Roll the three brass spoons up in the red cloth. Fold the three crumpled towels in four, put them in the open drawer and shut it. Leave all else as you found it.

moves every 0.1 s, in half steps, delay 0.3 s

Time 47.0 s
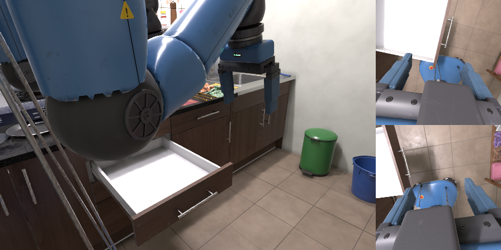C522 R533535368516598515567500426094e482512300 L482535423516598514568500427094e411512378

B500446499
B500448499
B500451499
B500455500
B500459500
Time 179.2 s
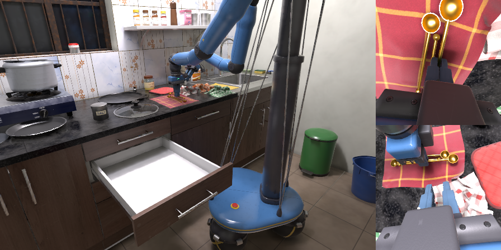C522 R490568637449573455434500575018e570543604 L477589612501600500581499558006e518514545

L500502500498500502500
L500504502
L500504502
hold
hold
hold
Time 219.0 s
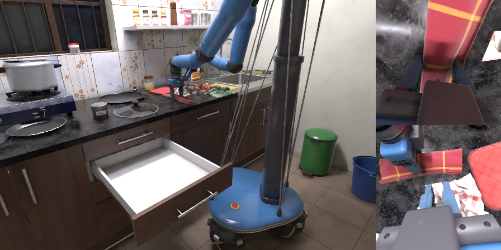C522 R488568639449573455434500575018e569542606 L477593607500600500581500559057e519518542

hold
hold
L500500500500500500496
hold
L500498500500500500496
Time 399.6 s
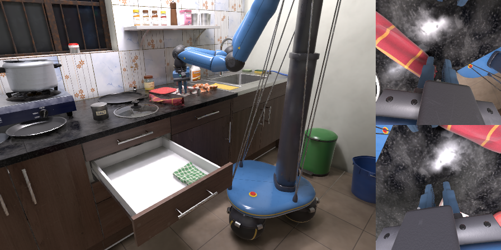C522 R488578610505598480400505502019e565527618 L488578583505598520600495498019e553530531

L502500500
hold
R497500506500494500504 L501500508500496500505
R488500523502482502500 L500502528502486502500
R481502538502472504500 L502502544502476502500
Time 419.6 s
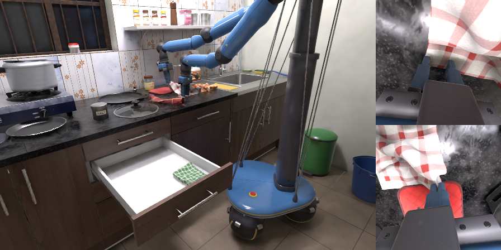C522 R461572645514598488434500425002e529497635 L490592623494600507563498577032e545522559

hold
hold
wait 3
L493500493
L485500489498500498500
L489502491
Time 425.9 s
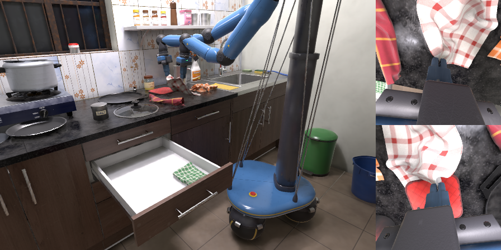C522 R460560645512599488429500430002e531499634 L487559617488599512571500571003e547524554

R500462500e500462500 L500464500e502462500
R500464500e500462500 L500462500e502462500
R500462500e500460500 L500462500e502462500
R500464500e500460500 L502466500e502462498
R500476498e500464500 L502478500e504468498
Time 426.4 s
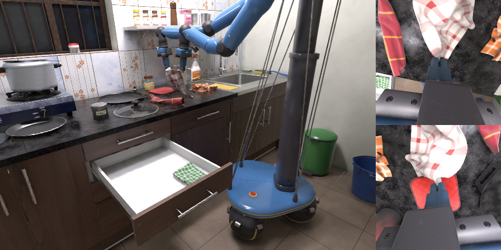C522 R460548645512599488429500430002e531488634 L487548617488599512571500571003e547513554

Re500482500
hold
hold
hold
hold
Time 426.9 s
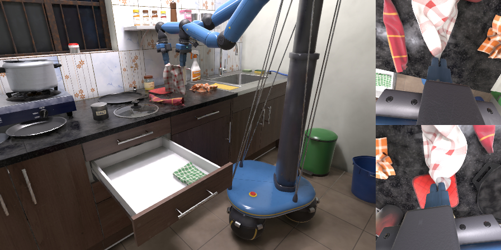C522 R460542645512599488429500430002e531478634 L488542617488599512571500571003e547504554

R502498500
hold
hold
hold
hold
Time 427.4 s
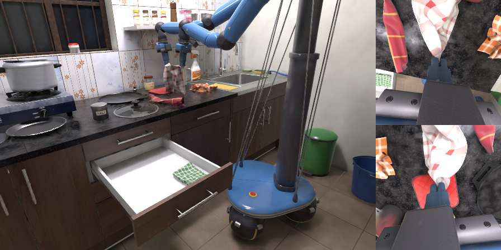C522 R460542645512599488429500430002e531479634 L487542617488599512571500571003e547504554

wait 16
R510494503498510502500 L499494492498510504500
R518490504494520505500 L501488486499520508500
R525490506493522507500 L501488486499522508500
R525488506492522505500 L501488486497522506500
R523488506494522505500 L501488484497522506500
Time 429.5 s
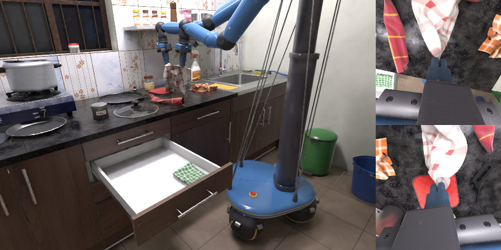C522 R461541645511599487427500432002e532481634 L487541617487599511573501568003e547505553

R521488506494520505500 L499488484497522508500
R520490504492520505500 L499490484497522508500
R520490504492522505500 L499490486497522508500
R523492506496526504500 L493490491499524506500
R525492506498526504500 L487492493498526504500
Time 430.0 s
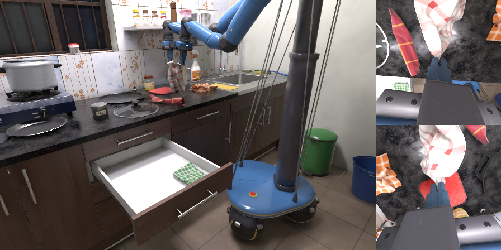C522 R467538647502598480414491449002e542493636 L487538613483598513586509551003e549507550

R524494504498526504500 L486494495498528504500
R522496504498528504500 L484494497500528504500
R522496504500528504500 L484494495500528504500
R524496504500528504500 L486494495501528506500
R524496504498528504500 L486494495501528506500
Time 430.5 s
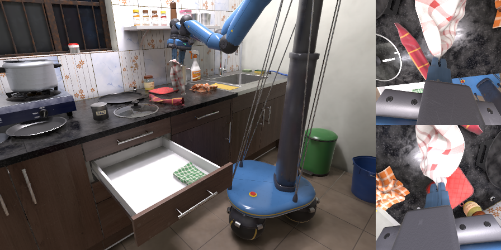C522 R473536648492597477405485471002e550502637 L485536610481597515595515529003e549508548

R525494506498528504500 L486494495498528504500
R525494506500528504500 L484494495498526504500
R523496506500526504500 L484496495500526504500
R523496506498526502500 L486496495500528504500
R522494504498528502500 L486494497498528504500
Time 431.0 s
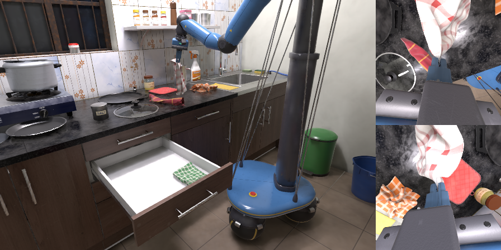C522 R481534650481596481402481501002e561510635 L480534609481596521598519499003e546507547

R520496500500528502500 L484496503500528504500
R520500498500526502500 L481498512500526502500
R518500496500526502500 L479500514500526502500
R516500497500526502500 L481498514502526502500
R516500495500526500500 L481498514502526502500
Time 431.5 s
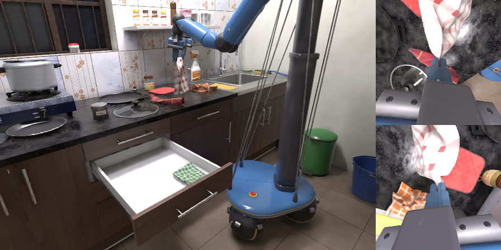C522 R486533651474596486405478524002e567514633 L476533608484595525594523476003e543506547

R518500494502526500500 L481500514500526502500
R518500496502526500500 L481498514500526502500
R518498498500526502500 L481498514500526500500
R518500496500526502500 L481500514500526500500
R518500496500528500500 L481498514502526502500
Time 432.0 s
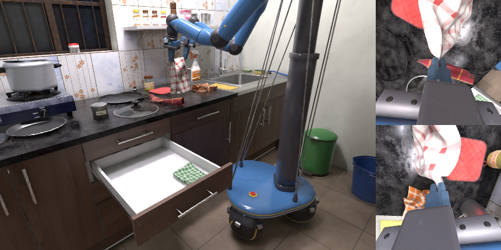C522 R491533650471595494415477547002e573517630 L470533612489595529585524453003e537501549

R518500496500526500500 L481498514502526502500
R516500497500524502500 L481498512500524502500
R510500497500516500500 L488498505500516502500
R504498500
hold
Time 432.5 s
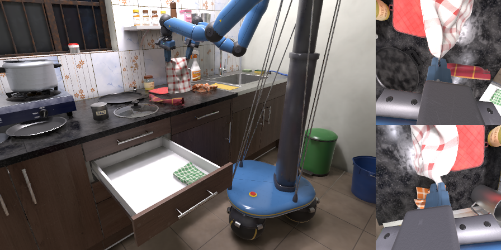C522 R496533649469595503432475569002e580520626 L464533617497595531568525432003e529491553

hold
hold
hold
hold
hold
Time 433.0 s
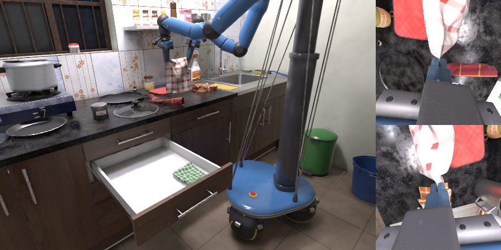C522 R497533649469595504435476572002e580520626 L463533617498595532565526428003e528491553

hold
hold
hold
hold
hold
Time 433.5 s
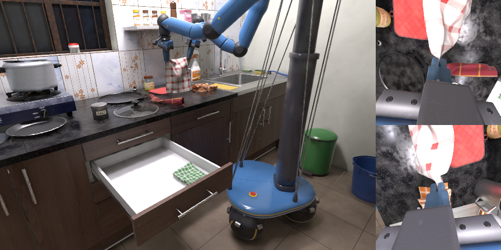C522 R497533649469595504435476572002e580520626 L463533617498595532565525429003e529491553

hold
hold
hold
hold
hold
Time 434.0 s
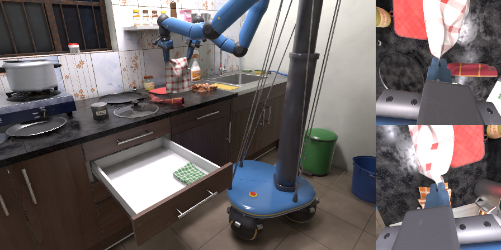C522 R497533649469595504435476572002e580520626 L463533617498595532565525429003e529491553

R502508500 L498508500498500498500
R502516502498500498500 L496516500496500496500
R500518504 L496516500
R501516506498500498500 L496516500498500498500
R500516504498500498500 L496518498496500496500
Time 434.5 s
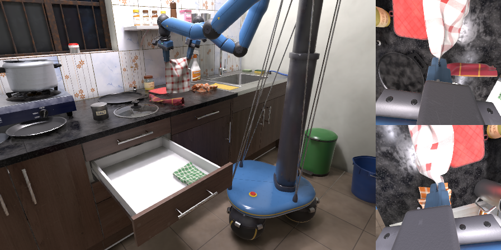C522 R497534649469595504435476572002e580520626 L463534617498595531565524428003e528490553

R502518502496500496500 L498518496496500496500
R512526495496500496500 L505524490496500496500
R519532486496500496500 L517534483496500496500
R522536480496500496500 L522536480495500494500
R522536480495500494500 L522536480495500494500
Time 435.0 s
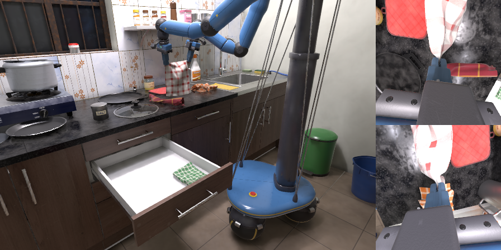C522 R497539650472596501434480572002e581520626 L462539617501596528566520428003e526487554

R522536480495500494500 L520536480494500495500
R520536480494500497500 L520536480494500497500
R524538478496500496500 L524536478
R530536475 L530536473498500498500
R532534471 L531536469
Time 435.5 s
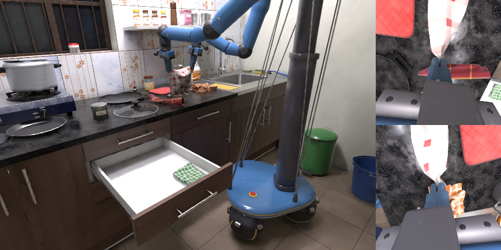C522 R503550644476597497433486573002e589523623 L467550611506597522567513427003e529492552

R531536469498500500500 L531536469500500498500
R530536471498500498500 L532536471
R528534475 L528534475498500498500
R517522484 L517520484
R504506496498500500500 L504506496
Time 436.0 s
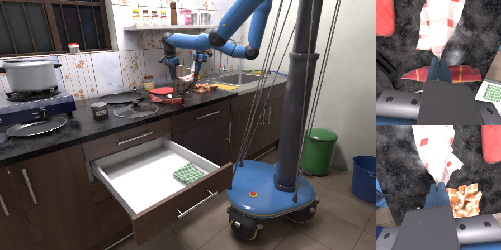C522 R511561637478597495433489573002e600525619 L475560603508597521567511427003e537503545

hold
L500500500
hold
R502500500
R511506491 L509506491
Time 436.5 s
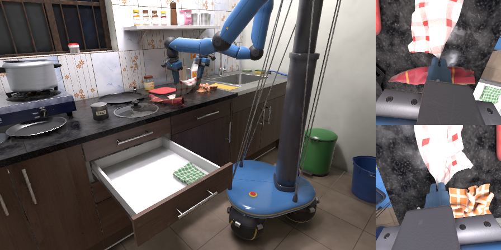C522 R514564634478597494433490573002e602525618 L478564601508598520567509427003e539505544

R522516480 L520516480
R528520475 L528522473
R530520475 L528522472
R530520475 L526522474
R530522475 L526522474
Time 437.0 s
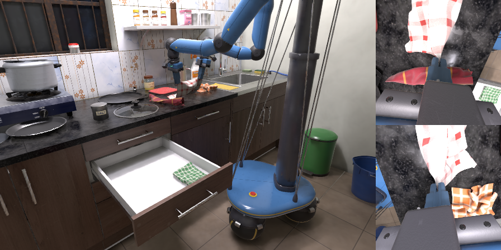C522 R516566632478597494433490573002e605525618 L480566599508598520567509427003e542507542

R530516475500500498500 L526516474
R530508473 L528508473
R530504473 L530504473
R532502473 L532504471
R532502473 L532504471
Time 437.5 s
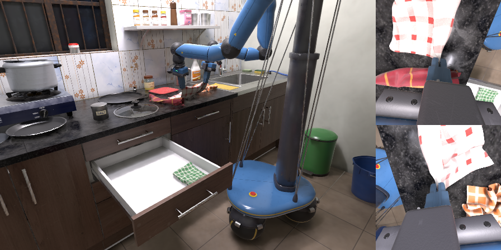C522 R525572625479598494433490573002e615525616 L488572591508598520568510427003e550514535

R532504473 L530504471
R532504473 L530504471
R528504473 L528504473
R519502482 L519502482
hold
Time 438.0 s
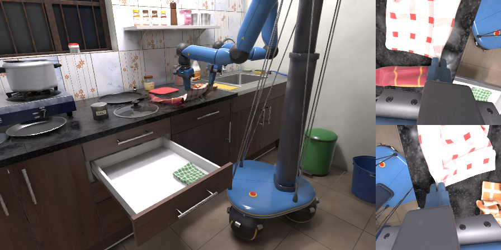C522 R533573618479598494433490573002e625524616 L496573583508598520567510427003e559519529

hold
hold
hold
R491496509 L491496509500500502500
R480492520502500500500 L483492517
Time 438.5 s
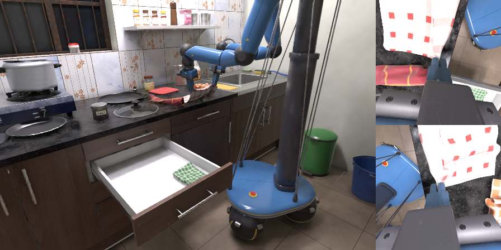C522 R537573614479598494432490573002e629523617 L500573579508598520567509427003e563521526

R476492524502498498500 L480490522500498502500
R476494524 L478492522498498502500
R474496524502498498500 L476496522496498502500
R474500524502498496500 L478500522496498500500
R478502524499500494500 L480502522496498500500
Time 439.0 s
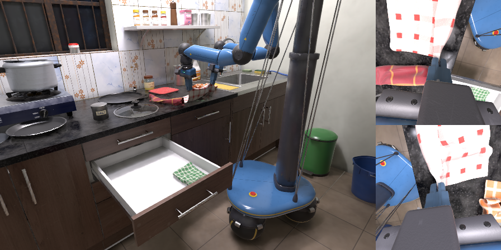C522 R534572617480598494432490573002e625524616 L497572582507598520568510427003e560520528

R478502524500500496500 L478502522496498500500
R478506522500498496500 L480506520496498500500
R480512520 L481510518496498500500
R480512520500500498500 L481512518496498500500
R480512520500498496500 L484512519
